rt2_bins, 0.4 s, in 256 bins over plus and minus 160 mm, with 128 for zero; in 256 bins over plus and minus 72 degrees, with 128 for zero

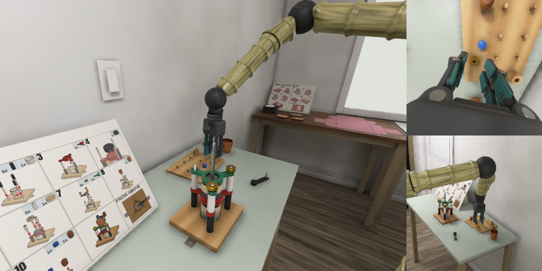R 725 -486 73, 0 0 -100, 72 -70 0, 39. Base. Camera 769 244 423, 0 -94 -35, -100 -1 3

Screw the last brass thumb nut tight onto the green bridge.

0 127 126 99 128 127 129 167 128 128 128
